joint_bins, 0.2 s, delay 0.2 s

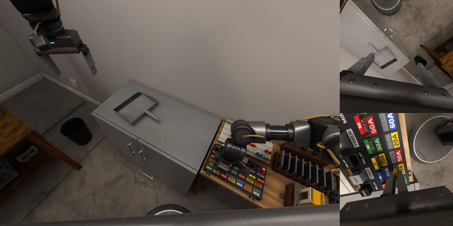R joints 55 41 -99 109 -67 -34 96, 353 -263 62, 0 0 -100, -84 55 0, 8. L joints 132 28 -129 93 -72 36 148, 552 288 508, 0 0 -100, 0 100 0, 110. Torso joints 918. Base. Camera 125 -4 807, 62 -3 -79, -5 -100 0

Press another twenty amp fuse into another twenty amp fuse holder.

126 127 128 124 132 127 123 0 128 128 128 128 128 128 128 255 128 128 128 128
